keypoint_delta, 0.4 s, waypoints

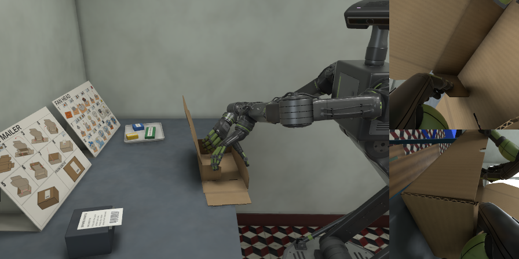R 48 564 1237, -76 65 -3, 3 0 -100, 41, tips 15 18 124, 21 74 125, 4 74 125, -12 75 121, -28 77 109. L 127 549 1023, 9 90 -44, 99 -3 14, 96, tips 14 17 120, 23 -108 124, -1 -111 122, -13 -104 121, -28 -102 103. Base. Camera 605, -1 36 93, 100 2 0

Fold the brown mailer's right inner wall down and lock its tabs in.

R498502504500500492500500508t500507500i500497500m500497500r500497500l500497500 L497505499506494497506502499t501499501i498501500m506502500r500499500l500499500 B500500500
